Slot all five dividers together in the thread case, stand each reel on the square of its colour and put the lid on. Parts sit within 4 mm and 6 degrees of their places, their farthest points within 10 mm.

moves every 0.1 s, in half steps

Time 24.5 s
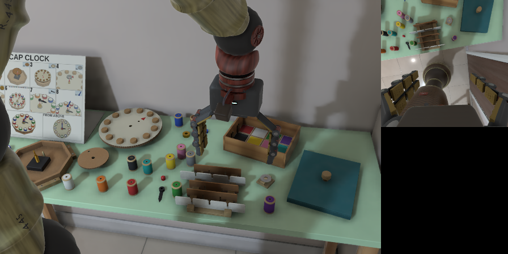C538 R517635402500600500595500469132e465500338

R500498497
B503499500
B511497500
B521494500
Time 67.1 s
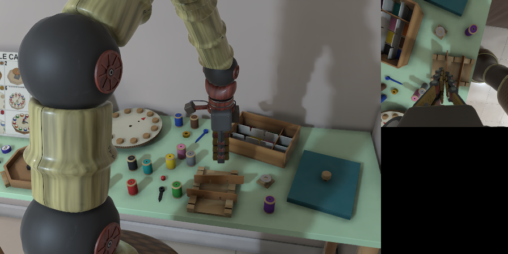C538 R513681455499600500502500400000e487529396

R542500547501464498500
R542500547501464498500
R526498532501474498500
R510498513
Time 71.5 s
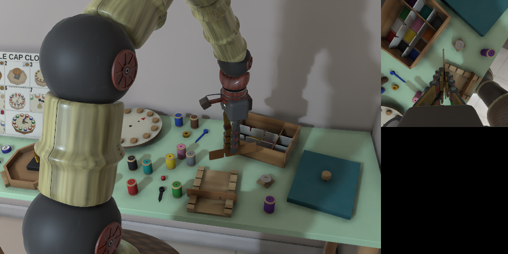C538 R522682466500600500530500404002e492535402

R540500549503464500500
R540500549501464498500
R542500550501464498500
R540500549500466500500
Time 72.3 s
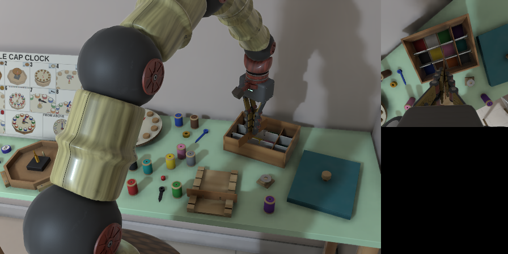C538 R540683489499600500574501433002e501551413

R537500543501468498500
R532500539501470498500
R524498530503478500500
R516498518503484500500
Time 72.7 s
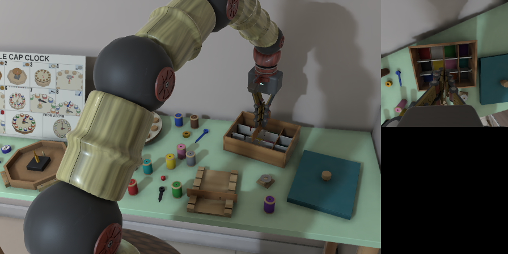C538 R546684497500600500586500449002e505560417

R506496508501492498500
R502496501
hold
hold
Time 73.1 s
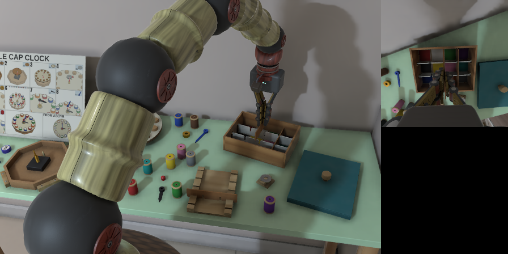C538 R548684499500600500589500454002e505561418

hold
hold
R497506497
R497516497
R498526499
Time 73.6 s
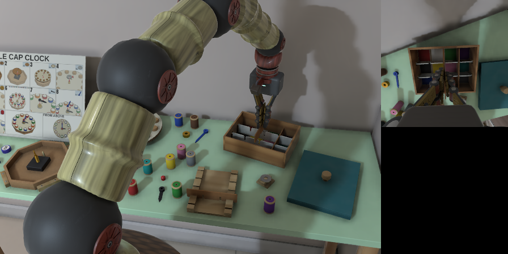C538 R548687499500600500589500454002e505562418

R500528500
R498534499
R497536497
R497534497
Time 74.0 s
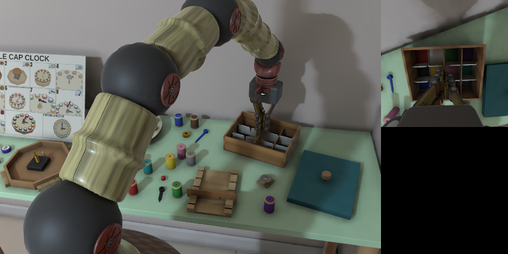C538 R548695499500600500589500454002e506567420

R498532499
R497530497
R498526496
R500520497
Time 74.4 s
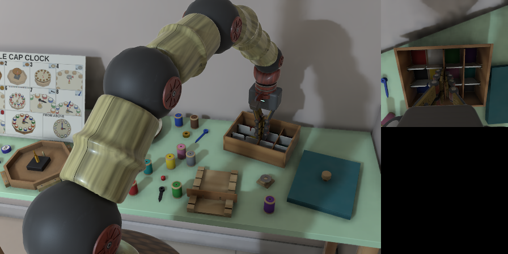C538 R548700499500600500589500454002e507572421

hold
hold
R500500497500500500512
R500496497
hold
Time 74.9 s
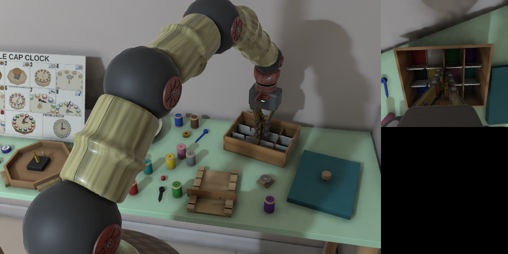C538 R548700499500600500589500454002e507572421

hold
hold
hold
hold
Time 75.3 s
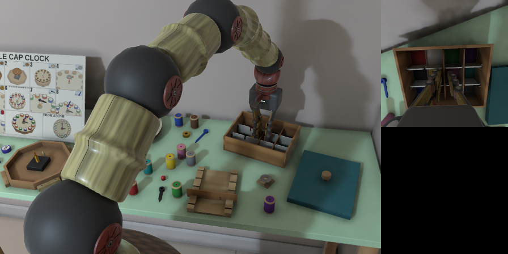C538 R548700499500600500589500454018e507571421

hold
hold
hold
R498480499
R498462496
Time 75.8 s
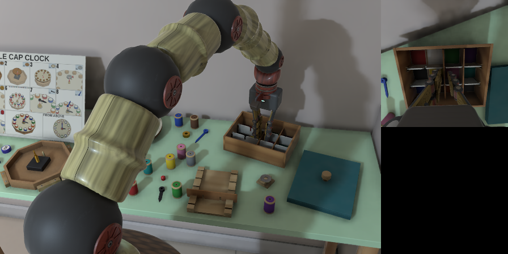C538 R548699499500600500589500454018e507571421

R500444497
R497440495500502500500
R487440481500510500500
R474448463500520500500
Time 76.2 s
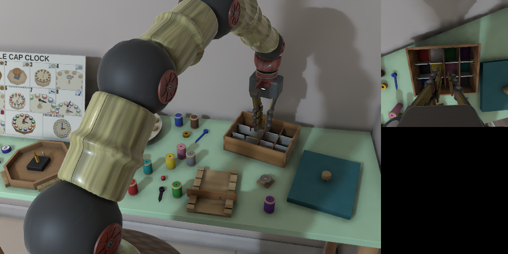C538 R547688497500600500587500451018e505561418

R462468448500530500500
R454488439499536502500
R452502435499538502500
R454502436500538500500
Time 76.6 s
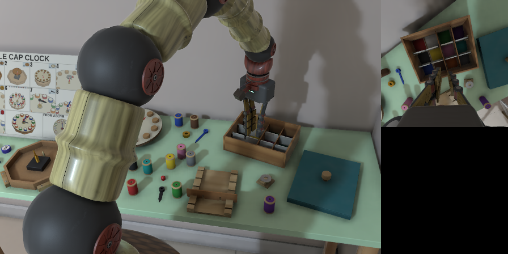C538 R538684485500600501572501431018e500549411

R455502435499538502500
R454502434499538502500
R452502435499538502500
R452502435499538502500
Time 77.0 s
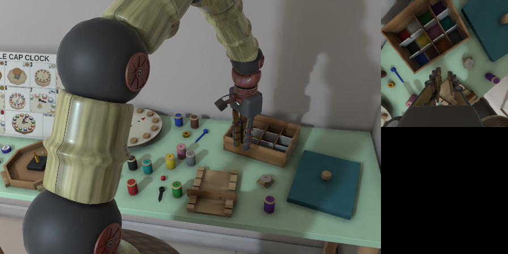C538 R529685472500600501550501413018e496540405

R455502435499538502500
R455504435498538499500
R454504436498538499500
R452504435499538502500
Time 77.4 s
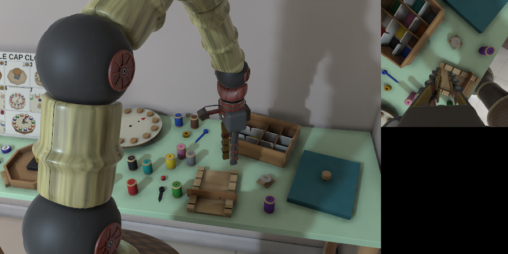C538 R519687458501600501523500403018e491534399

R455502435499538502500
R455502435499538502500
R457502439500536500500
R462502446500532500500
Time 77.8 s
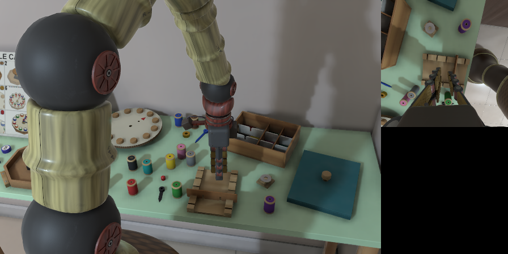C538 R509688444500600501495501400018e486529394

R470502457499524502500
R480500471499516502500
R490498484499508502500
hold
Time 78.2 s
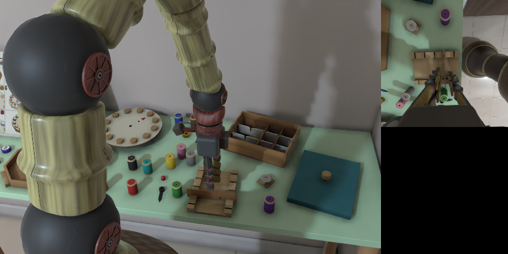C538 R505689438500600500482500402018e484527391

hold
R501498498500500500500
hold
hold
R500514497
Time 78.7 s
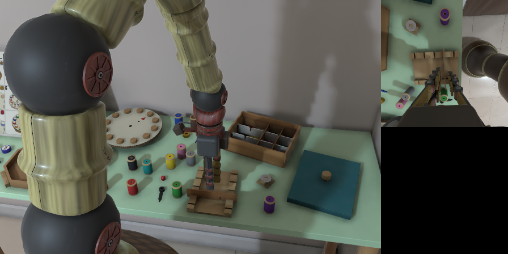C538 R505689438500600500481500402018e484528391

R501530496
R503542497
R503542500500500500482
R500530497
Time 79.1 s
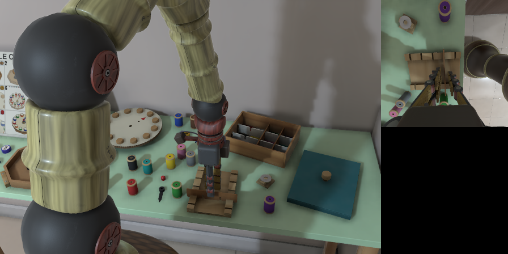C538 R505697438500600500481499402018e487534396

R498514499
hold
R500498497
hold
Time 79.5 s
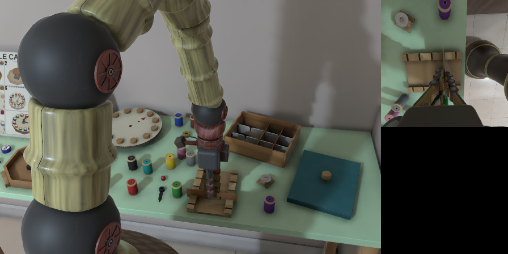C538 R505699438500600500481500402003e487535397

hold
hold
hold
R500488497
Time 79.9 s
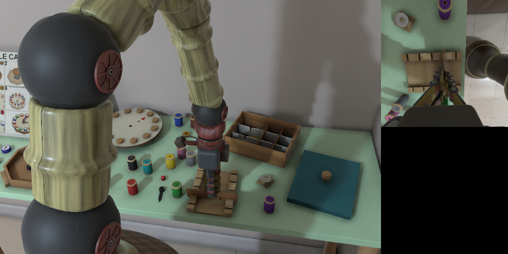C538 R505699438500600500481500402002e487535397

R500478497
R501464498
R501454498
R503440505500496500500
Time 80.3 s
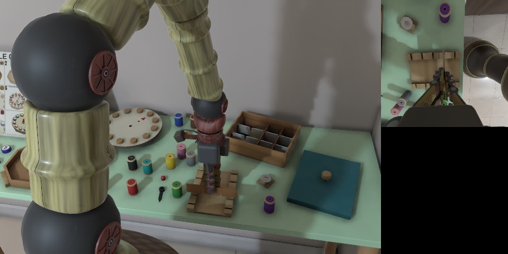C538 R505693438500600500481500402002e486530393

R507434514500492500500
R518442535500480500500
R527460553500470500500
R533480563499466502500
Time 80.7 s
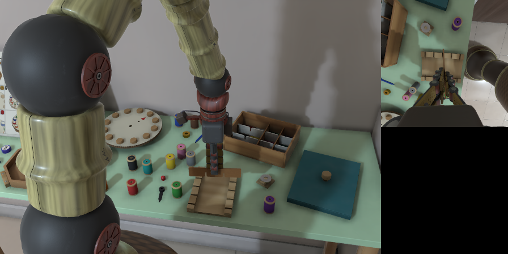C538 R508681445500600500495500400002e484526391

R535494565500464500500
R533500563503464500500
R532500562503464500500
R530500561501464498500
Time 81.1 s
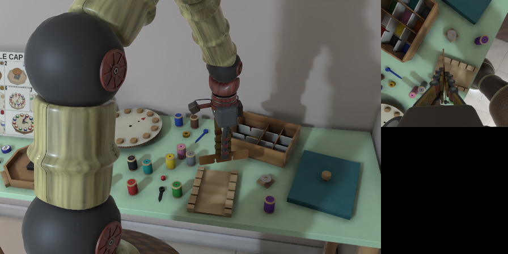C538 R515682459499600500522500402002e488531398

R532500562501464498500
R532500565502464501500
R533500563502464501500
R532500562501464498500
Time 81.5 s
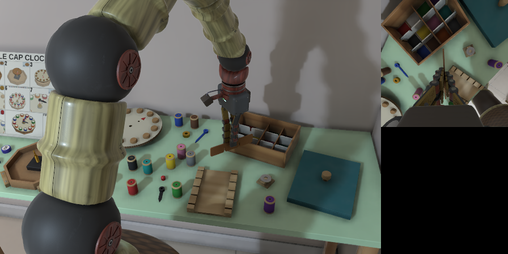C538 R522682474499600499547500412002e492539405

R532500562501464498500
R531500564503464500500
R532500562503464500500
R532500562501464498500
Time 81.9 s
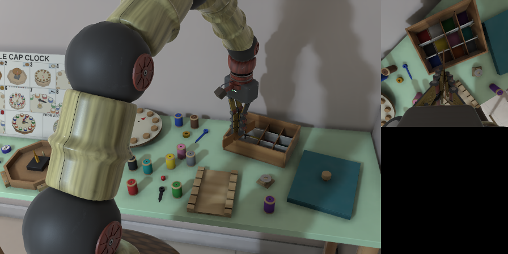C538 R529683488499600500570500428002e495547413

R532498562501466498500
R528498557503468500500
R526500550503470500500
R519500536501478498500
